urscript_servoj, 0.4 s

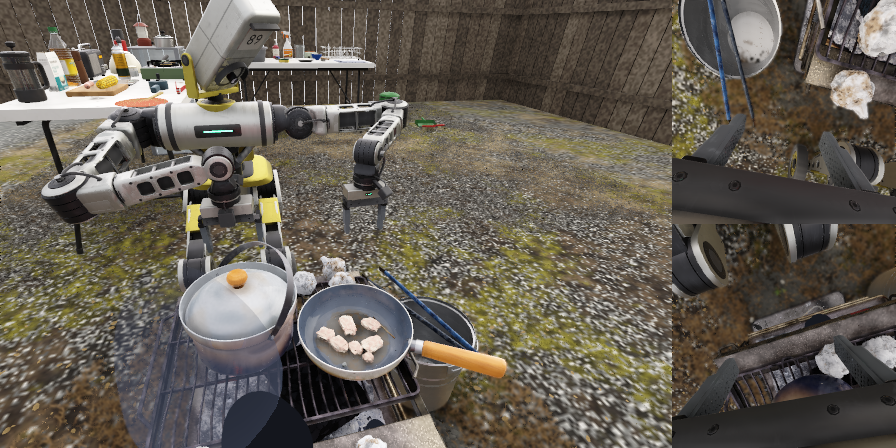R joints 77 14 -78 108 -98 99 -83, 339 19 576, -4 4 -100, 8 100 4, 110. L joints 10 93 -15 129 88 -82 40, 309 357 566, 3 1 -100, 2 -100 0, 85. Torso joints 39. Camera 1052 80 1031, -83 22 -50, 25 97 2
servoj([1.3392, 0.2364, -1.3690, 1.8821, -1.7065, 1.7355, -1.4507]) # right
rq_move(0) # right
servoj([0.1681, 1.6307, -0.2700, 2.2588, 1.5284, -1.4348, 0.6995]) # left
rq_move(58) # left
set_torso([0.039])

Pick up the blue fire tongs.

servoj([1.4971, 0.3057, -1.2394, 1.8655, -1.4127, 1.7081, -1.2467]) # right
servoj([0.2886, 1.9336, -0.6394, 2.1556, 1.6198, -1.0065, 0.5119]) # left
